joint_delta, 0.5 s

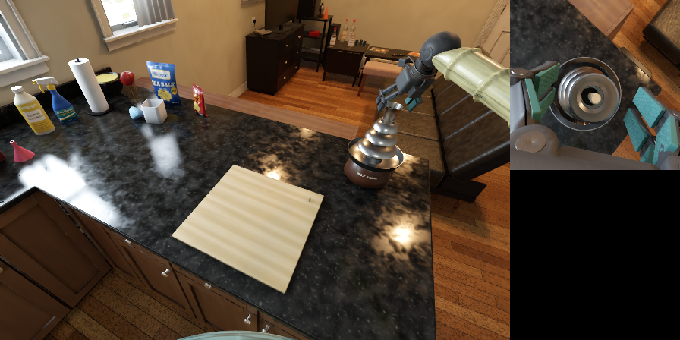R joints 92 32 99 67 80 75 17, 1036 -195 335, 42 13 -90, 30 -95 1, 92. Torso joints 800. Base. Head 18 42. Camera 130 25 741, 71 23 -67, 31 -95 0

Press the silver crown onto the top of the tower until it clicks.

R506508502512506507505508 B500500500
